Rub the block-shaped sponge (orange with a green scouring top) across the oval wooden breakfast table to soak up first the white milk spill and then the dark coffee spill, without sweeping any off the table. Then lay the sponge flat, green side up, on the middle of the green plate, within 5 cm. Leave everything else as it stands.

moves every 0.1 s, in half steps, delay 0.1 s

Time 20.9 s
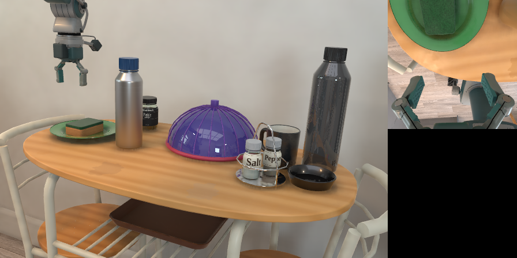C516 R421542496500600500589500454070

done
